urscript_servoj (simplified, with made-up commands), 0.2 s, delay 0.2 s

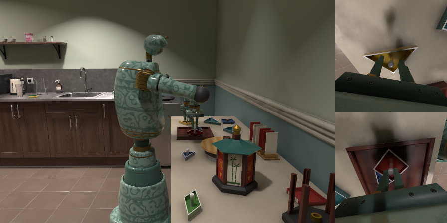R joints 84 12 -101 107 -136 95 -27, 358 10 72, 2 3 -100, -99 -10 -2, 15. L joints 68 78 -92 125 -137 83 -97, 331 353 42, 0 0 -100, 83 -56 0, 40. Torso joints 348. Base. Camera 211 -1582 509, -2 98 -20, 100 2 -1
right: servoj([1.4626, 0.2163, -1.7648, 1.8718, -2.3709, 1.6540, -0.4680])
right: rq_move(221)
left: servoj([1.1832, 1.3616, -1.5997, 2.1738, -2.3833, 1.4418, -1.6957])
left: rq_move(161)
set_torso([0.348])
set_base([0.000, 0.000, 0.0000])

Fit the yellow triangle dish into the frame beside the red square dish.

right: servoj([1.4502, 0.2141, -1.7740, 1.8594, -2.3803, 1.6415, -0.4674])
right: rq_move(255)
left: servoj([1.1800, 1.3620, -1.6007, 2.1704, -2.3828, 1.4367, -1.6968])
set_base([0.000, 0.000, -0.0001])
